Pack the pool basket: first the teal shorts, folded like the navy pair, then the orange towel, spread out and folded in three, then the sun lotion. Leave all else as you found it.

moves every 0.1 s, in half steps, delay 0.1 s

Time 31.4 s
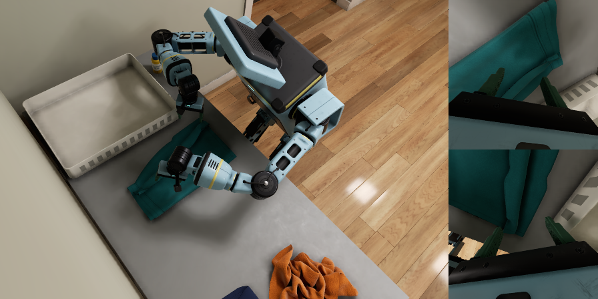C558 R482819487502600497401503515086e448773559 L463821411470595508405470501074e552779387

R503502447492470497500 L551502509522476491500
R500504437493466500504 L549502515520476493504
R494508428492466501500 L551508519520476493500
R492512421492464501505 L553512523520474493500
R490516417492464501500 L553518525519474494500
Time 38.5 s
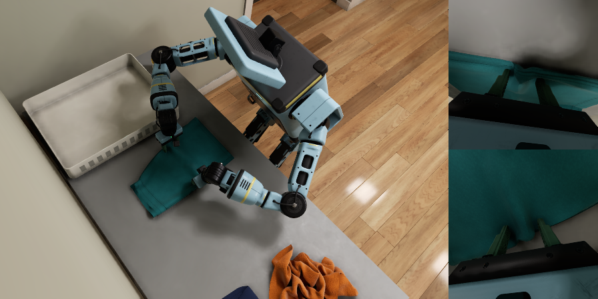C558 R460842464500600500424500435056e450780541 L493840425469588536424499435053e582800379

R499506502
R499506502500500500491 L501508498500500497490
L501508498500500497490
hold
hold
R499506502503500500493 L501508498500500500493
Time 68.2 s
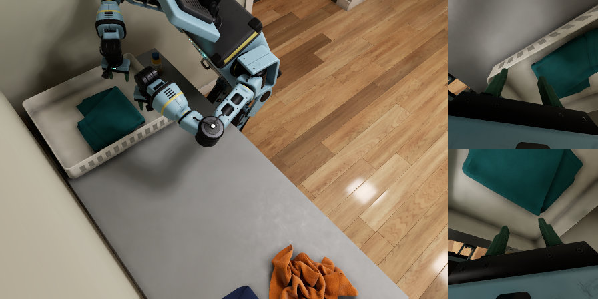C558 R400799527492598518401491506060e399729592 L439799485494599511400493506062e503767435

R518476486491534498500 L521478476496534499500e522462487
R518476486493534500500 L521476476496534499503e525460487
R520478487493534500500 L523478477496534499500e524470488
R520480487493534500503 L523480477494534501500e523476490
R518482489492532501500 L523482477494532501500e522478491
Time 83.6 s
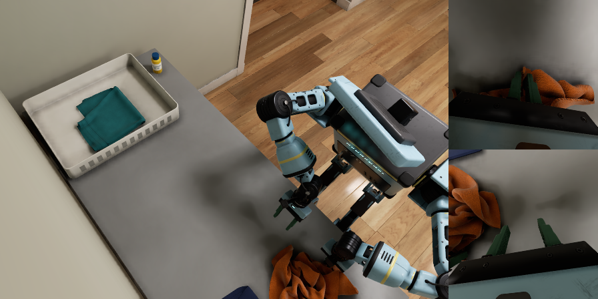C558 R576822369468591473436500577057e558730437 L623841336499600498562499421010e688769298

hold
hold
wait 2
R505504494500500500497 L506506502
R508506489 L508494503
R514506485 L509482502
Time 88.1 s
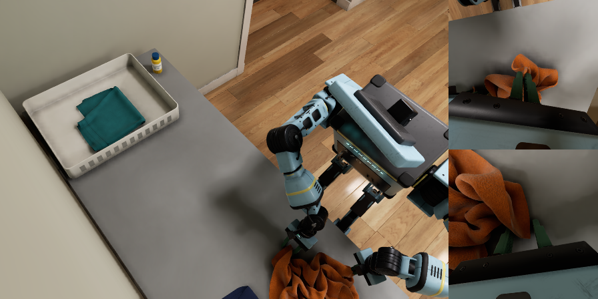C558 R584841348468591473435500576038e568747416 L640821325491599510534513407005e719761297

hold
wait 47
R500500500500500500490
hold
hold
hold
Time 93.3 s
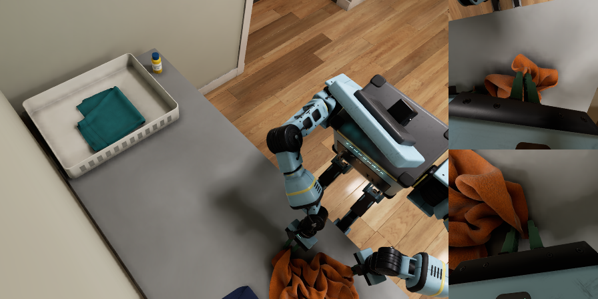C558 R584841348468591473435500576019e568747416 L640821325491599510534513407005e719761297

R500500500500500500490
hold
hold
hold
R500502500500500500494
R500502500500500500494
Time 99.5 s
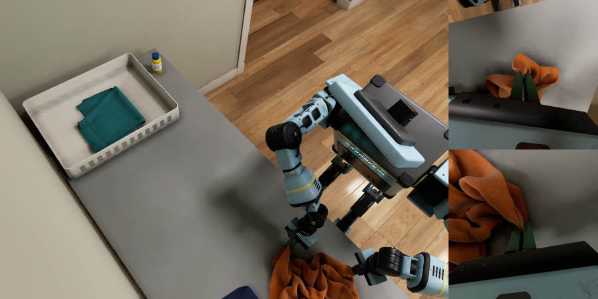C558 R584838350470591472432499573004e566744418 L639819324490599511530513406005e719760297

R495458526507478498500e482462537 L492466497499516502500
R494454528507476498500e483462540 L492462497500516503500
R493450530507476498500e483464542 L491458498500518503500
R493448530508476496500e482466547 L492456497498520503500
R493444530508474496500 L491454496498520503500
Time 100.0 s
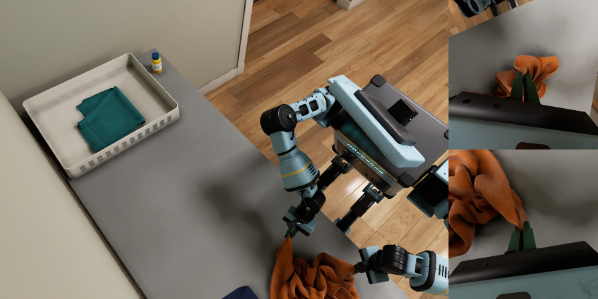C558 R583827356477593472419497559004e561734429 L638810324490599511518513402005e718757297

R493442530510472497500 L490452497499520502500
R491438531510470497500 L488450496499522502500
R489436532510468497500 L488446496499522504500
R489434532510468497500e489476552 L490444497499522504500
R490432530511468496500 L488444496498524503500
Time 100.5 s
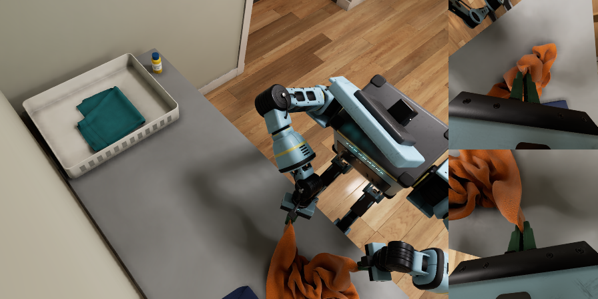C558 R580809365488596476405496532004e556727443 L634795323490599512496512401005e714753297

R491428528511466496500 L485440496498524503500
R488428529511466496500 L487440498499524504500
R486426525511466496500 L488436496499526504500e482474504
R487424523510466497500 L488436496498526503500e481468506
R486422522506470505500 L485436496494522505500
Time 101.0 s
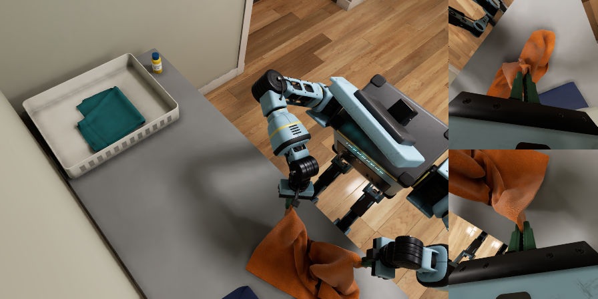C558 R577790373499599483400499501004e553723455 L631779322489599513473510404005e710747298

R483422520503476510500 L484436495490520510500
R482422517500480513500e501494516 L485432494487518510500
R482422514499482514500e494506511 L485432494487518510500
R481424516499482514500 L482434494487518510500
R480420513499482514500 L482434494486516512500
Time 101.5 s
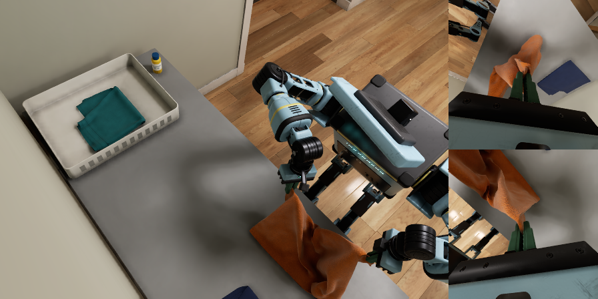C558 R573768378494599485403491478004e554721460 L627760320483598507456499410005e704739299

R482420511498482516500 L484434495484516511500
R483424510498484516500 L484432495484516511500
R483426510499484514500e520470507 L482434497487516510500
R482426507499484514500e521468506 L482436497487516510500
R484428505499484514500e519474504 L484438495487514510500
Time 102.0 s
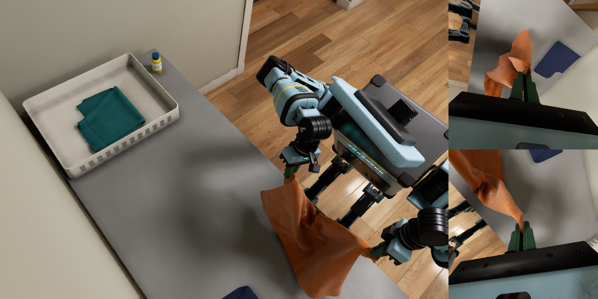C558 R567747381483597481410477463004e557714463 L622742319474597497443483419005e699731303

R484430505499484514500e519476502 L484440498487514510500
R485434504499486512500 L484442498488514509500
R486434502499488512500 L484442498488514509500
R484440501499488512500 L485446496490512507500
R487442500499488512500 L487450498491510508500e491470518
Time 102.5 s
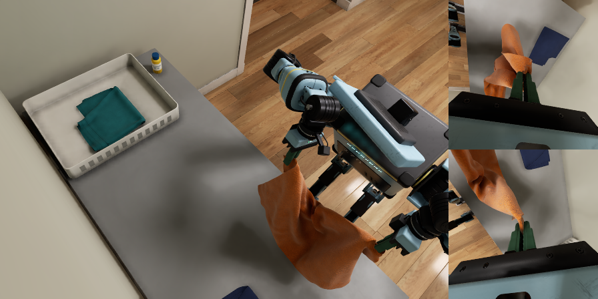C558 R563728382475594478419467451004e562708463 L618726318465593491435469430005e694723307

R487444500499488512500 L488452499491510508500
R487448500500490510500 L488454499490510507500
R490454497498490509500e519482494 L488458499491510506500
R490460497500492507500e518484496 L490464497492508507500
R493476500499494504500 L494478501
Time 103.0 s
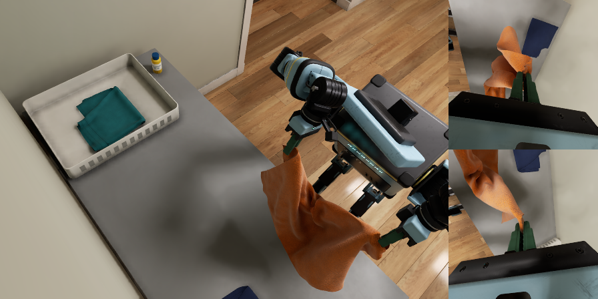C558 R559713382469591474429459443004e567704462 L614713317459590487431460439005e691717311

R498492499 L500492500499502502500
hold
R500500500
hold
L500500500
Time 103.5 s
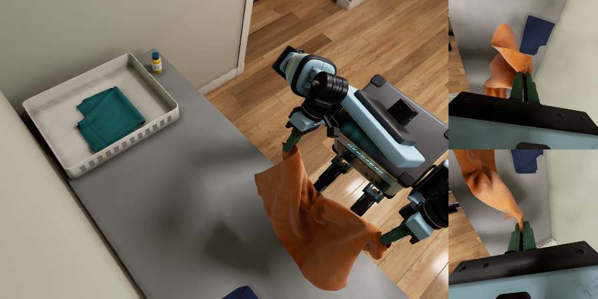C558 R558710382468591473431458441004e568703461 L613710317457589486431458442005e691715312

hold
hold
hold
hold
hold
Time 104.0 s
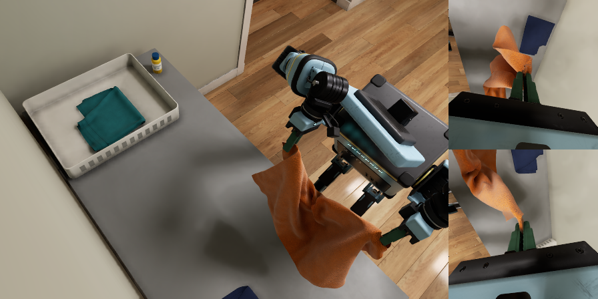C558 R559710382468591473431458441004e568703461 L613710317457589486431458441005e691715312

hold
hold
hold
hold
hold
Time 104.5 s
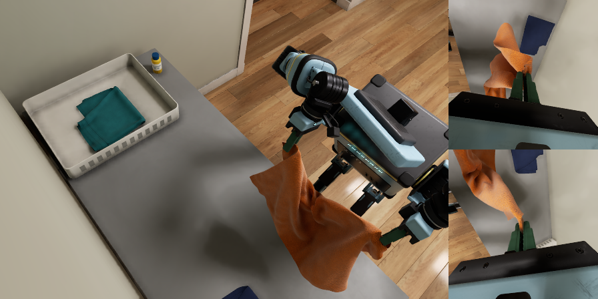C558 R559710382468591473431458441004e568703461 L613710317457589486431458441005e691715312

hold
hold
hold
hold
hold
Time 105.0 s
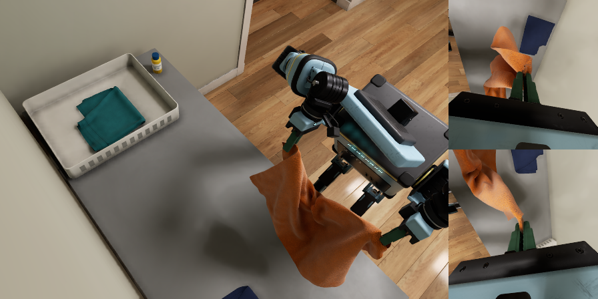C558 R559710382468591473431458441004e568703461 L613710317457589486431458441005e691715312

hold
hold
hold
hold
hold
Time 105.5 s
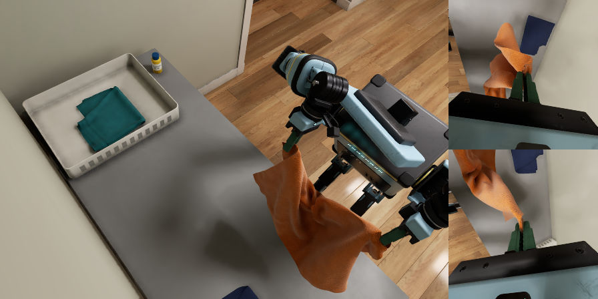C558 R559710382468591473431458441004e568703461 L613710317457589486431458441005e691715312

hold
hold
hold
hold
hold
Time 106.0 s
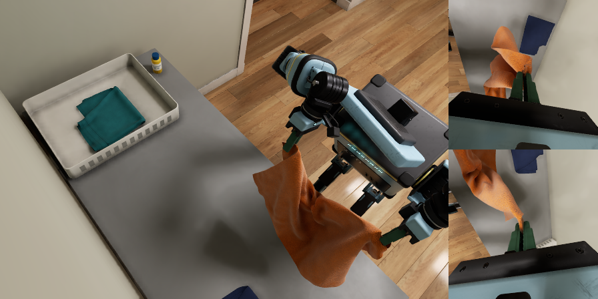C558 R559710382468591473431458441004e568703461 L613710317457589486431458441005e691715312

hold
hold
hold
hold
hold
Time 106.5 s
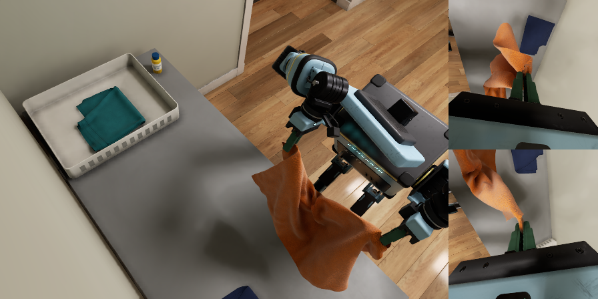C558 R559710382468591473431458441004e568703461 L613710317457589486431458441005e691715312

hold
hold
hold
hold
hold
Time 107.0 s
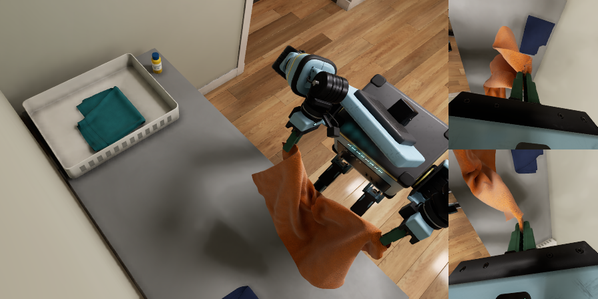C558 R559710382468591473431458441004e568703461 L613710317457589486431458441005e691715312

hold
hold
hold
hold
hold
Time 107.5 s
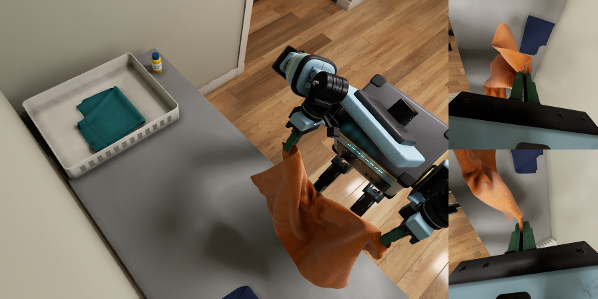C558 R559710382468591473431458441004e568703461 L613710317457589486431458441005e691715312

hold
hold
hold
hold
hold
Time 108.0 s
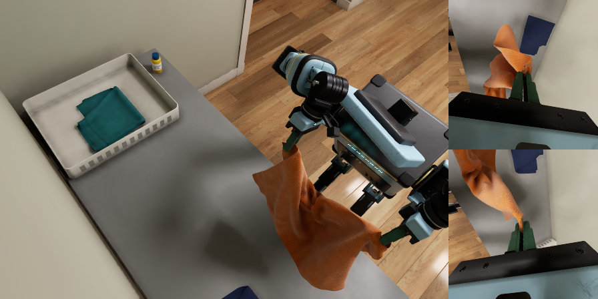C558 R559710382468591473431458441004e568703461 L613710317457589486431458441005e691715312

hold
hold
R494500508 L502500497
R485500516 L505500494
R479500524 L507500490
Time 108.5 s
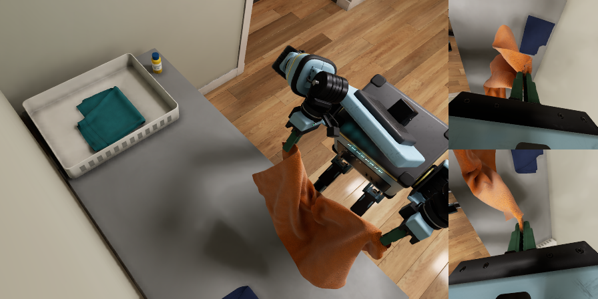C558 R558710383468591473431458441004e568703462 L614710317457589486431458441005e691715312

R475500529 L508500489
R473498532 L510500490
R475498533 L510500490
R473500535e493504530 L510498487
R472500534 L510498487
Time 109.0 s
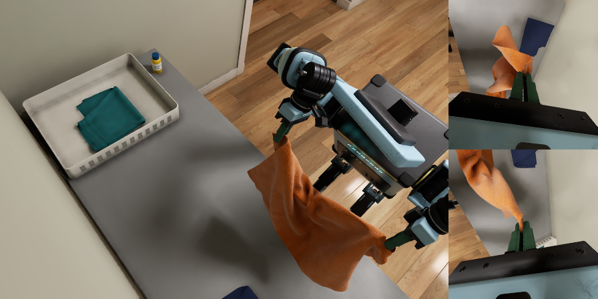C558 R551710390468591472431458441004e564705468 L616710314457589486431458441005e693716311

R473498532 L511500488
R475500529 L510500490
R479500524 L507500490
R483500520 L506500492
R490500513
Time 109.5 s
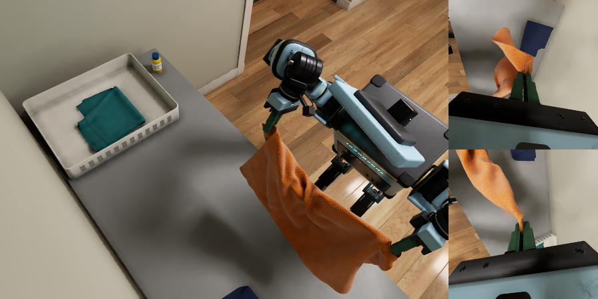C558 R545710399468591473431458441004e562707475 L619710311457589486431458441005e695717310

hold
hold
hold
hold
hold
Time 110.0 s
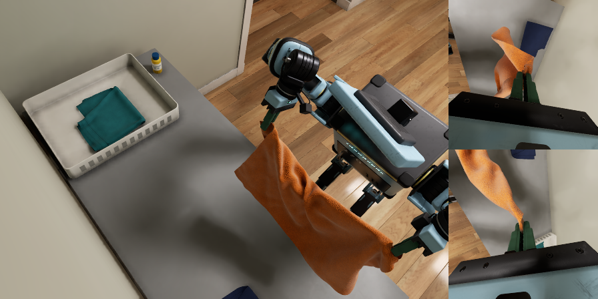C558 R543710400468591473431458441004e561708476 L619710311457589486431458441005e695717310

hold
hold
hold
hold
hold
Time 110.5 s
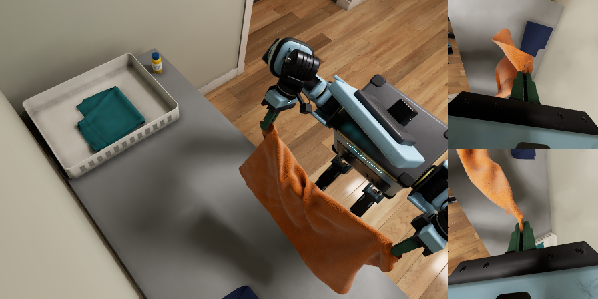C558 R543710400468591473431458441004e561708476 L619710311457589486431458441005e695717310

hold
hold
R495500506 L502498497
R489500512 L505498494
R484500518 L507500490
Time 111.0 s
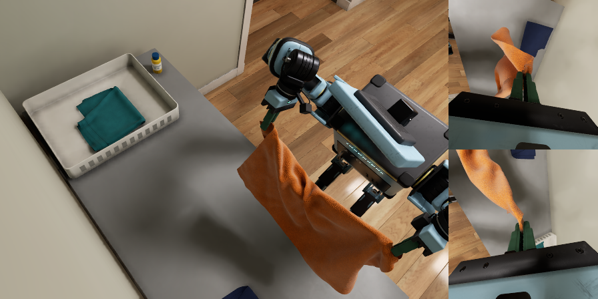C558 R543710400468591473431458441004e561708476 L619710311457589486431458441005e695717310

R484500521 L510500490
R484500521 L510500490
R484498521 L510500490
R483498520e501500516 L507500490
R486500515 L505500494
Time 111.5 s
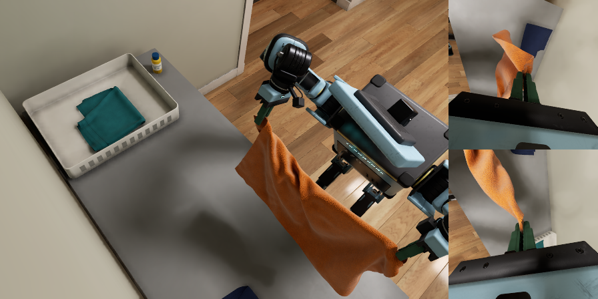C558 R539710406468591473431458441004e560710480 L621710308457589486431458441005e697718309

R494500508
L501500498
hold
hold
hold
